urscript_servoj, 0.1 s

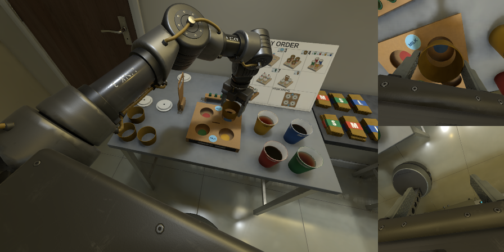R joints -1 131 -4 125 -60 30 132, 339 -506 1060, 0 0 -100, 0 -100 0, 110. L joints 100 -8 -122 53 -68 28 -49, 628 39 886, -1 1 -100, -38 -92 0, 79. Torso joints 690. Base. Head 23 53. Camera 119 28 1378, 56 24 -80, 39 -92 0
servoj([-0.0226, 2.2898, -0.0735, 2.1752, -1.0415, 0.5203, 2.3002]) # right
rq_move(0) # right
servoj([1.7486, -0.1360, -2.1356, 0.9225, -1.1953, 0.4918, -0.8612]) # left
rq_move(71) # left
set_torso([0.690])
set_base([0.000, 0.000, 0.0000])
set_head([0.3988, 0.9192])

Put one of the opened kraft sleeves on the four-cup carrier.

servoj([1.7467, -0.1351, -2.1356, 0.9235, -1.1910, 0.4843, -0.8592]) # left
rq_move(76) # left
